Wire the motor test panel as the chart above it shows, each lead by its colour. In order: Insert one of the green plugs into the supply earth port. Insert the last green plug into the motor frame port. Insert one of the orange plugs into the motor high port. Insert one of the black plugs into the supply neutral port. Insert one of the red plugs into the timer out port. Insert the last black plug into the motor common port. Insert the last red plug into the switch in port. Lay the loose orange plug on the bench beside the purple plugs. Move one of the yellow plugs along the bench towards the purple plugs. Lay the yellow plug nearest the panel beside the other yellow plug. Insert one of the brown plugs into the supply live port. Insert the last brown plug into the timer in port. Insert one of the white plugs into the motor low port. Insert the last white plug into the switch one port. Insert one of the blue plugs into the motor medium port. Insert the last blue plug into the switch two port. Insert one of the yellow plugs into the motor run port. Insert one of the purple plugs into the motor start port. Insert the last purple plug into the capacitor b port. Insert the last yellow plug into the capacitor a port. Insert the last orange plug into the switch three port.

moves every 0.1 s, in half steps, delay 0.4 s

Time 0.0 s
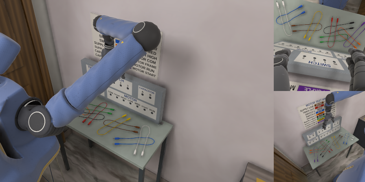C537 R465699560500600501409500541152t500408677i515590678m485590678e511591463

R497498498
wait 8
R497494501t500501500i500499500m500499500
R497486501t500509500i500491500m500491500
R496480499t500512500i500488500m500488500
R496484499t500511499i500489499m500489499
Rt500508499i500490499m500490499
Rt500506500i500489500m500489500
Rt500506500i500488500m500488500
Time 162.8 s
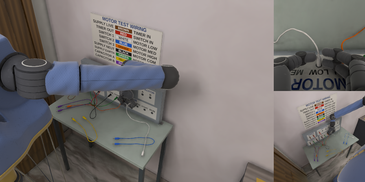C537 R494773562510599512421500561015t500480659i515517660m485518660e538643469

R483474415500474500500
R482486396500466500500e521488405
R490496394500450500500e519486394
R499500405499436502500
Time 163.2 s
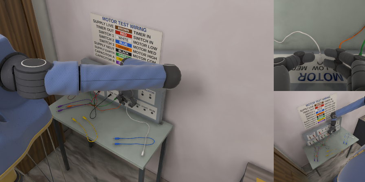C537 R492766556509599513417500556021t500477659i515521660m485521660e541639462

R510502425499432502500
R518504442497430501500
R521504451497430501500
R522504454500430500500e500486440
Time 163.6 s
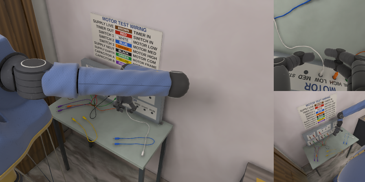C537 R491764533504599515403500522022t500477659i515521660m485521660e545636440

R520504456500430500500e501484445
R522504454498428499500e500490454
R523504455498430499500e499492458
R523504455500430500500e498492460
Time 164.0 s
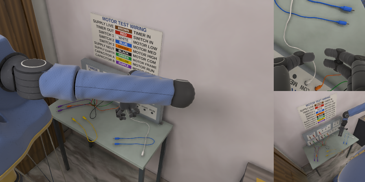C537 R495766522496599514405500469022t500477659i515521660m485521660e546634424

R520504456500428500500e498492472
R519504455499430497500
R519502455499430497500
R522504454499430497500
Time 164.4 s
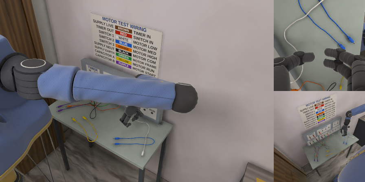C537 R501767511490599509435500424022t500477659i515521660m485521660e546632415

R522504454501430498500
R519504455501430498500
R519504455499428497500e499492487
R520504456499430497500e499490487
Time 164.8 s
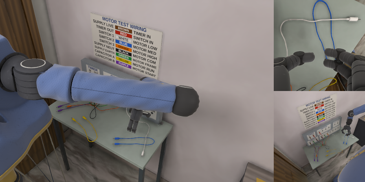C537 R506769501488599502484500401022t500477659i515521660m485521660e546631410

R520504456501430498500
R520504453501428498500
R519504455501430498500
R519506455501432498500
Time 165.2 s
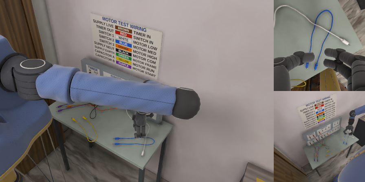C537 R512770491489599496537501407022t500477659i515521660m485521660e545629405

R518512456501432498500
R517520461501438498500
R511540469501454498500
R506558480501470498500e503510521
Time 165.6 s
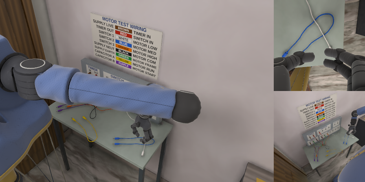C537 R517772481493599492580501440022t500477659i515521660m485521660e544629399

R501554491501484498500
R500536500501496498500
R497518498
hold
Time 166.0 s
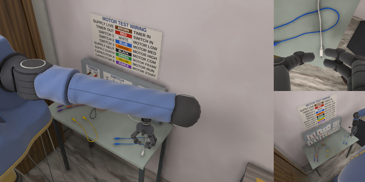C537 R520780475497600491596501471022t500477659i515521660m485521660e544630397

R497496498
hold
R498498499
R499510497
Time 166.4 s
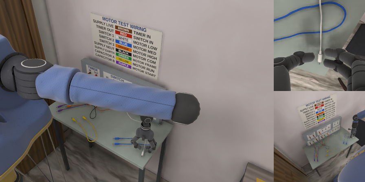C537 R521787474497600491597500475022t500477659i515521660m485521660e544632401

R501522496
R501524496
R498520499
R497510501500500500500
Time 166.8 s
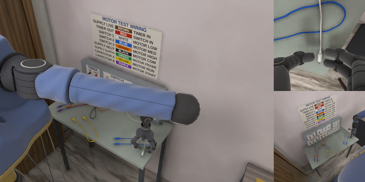C537 R521788474497600491597500475022t500477659i515521660m485521660e544632402

hold
hold
Rt500505500i500496501m500496500
Rt500506500m500495500
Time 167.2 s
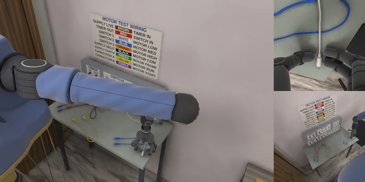C537 R521793473497600491597500475022t500477659i515521660m485521660e545634404

Ri500495500m500495500
Rt500504500i500495500m500495500
Rt500503500i500495500m500495500
Rt500503500i500496501m500495500
Rt500501500i500496501m500499500
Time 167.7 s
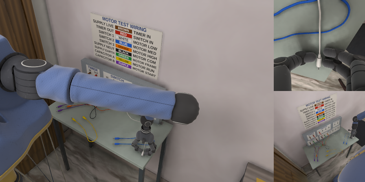C537 R521793473497600491597500475013t500482659i515517660m485517660e545634404

Rt500499499i500495500
Ri500495500m500501499
Ri500495500
Ri500495500
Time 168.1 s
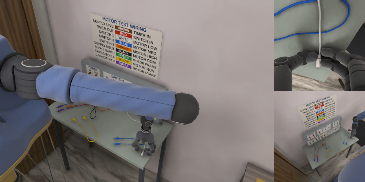C537 R521793473497600491597500475006t500485659i515512660m485513661e545634404

Ri500495500
Rt500504499i500499499m500497499
Ri500500499
Rt500504499i500500499
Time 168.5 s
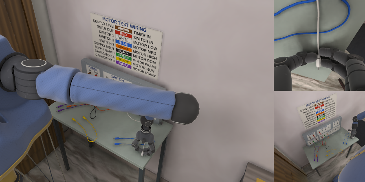C537 R521793473497600491597500475005t500483658i515506660m485514660e545634404

R498490499i500498499m500496499
R498480499t500504498
R497468498t500505498i500497498m500495498
R497460498i500496498
